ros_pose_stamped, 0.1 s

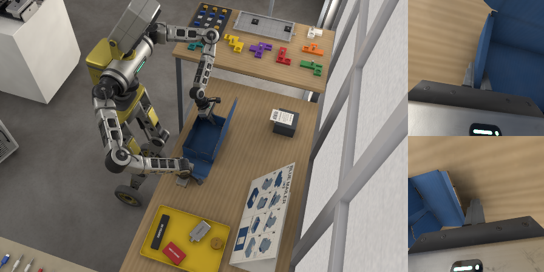R 448 -268 15, 0 20 -98, 0 -98 -20, 0. L 449 113 27, 50 1 -87, 1 -100 0, 9. Base. Camera 783 -1021 1579, -19 54 -82, 93 36 3
right_pose: {position: {x: 0.4479, y: -0.2675, z: 0.0148}, orientation: {x: -0.995, y: -0.002, z: 0.000, w: 0.103}}
right_gripper: {position: 0.0000}
left_pose: {position: {x: 0.4490, y: 0.1128, z: 0.0268}, orientation: {x: -0.966, y: -0.003, z: -0.258, w: 0.002}}
left_gripper: {position: 0.0090}
base: {forward: 0.0000, left: 0.0000, turn_left: 0.000}

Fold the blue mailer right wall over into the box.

right_pose: {position: {x: 0.4477, y: -0.2455, z: 0.0190}, orientation: {x: -0.985, y: -0.003, z: 0.000, w: 0.173}}
right_gripper: {position: 0.0001}
left_pose: {position: {x: 0.4488, y: 0.1135, z: 0.0247}, orientation: {x: -0.966, y: -0.004, z: -0.260, w: 0.004}}
left_gripper: {position: 0.0000}
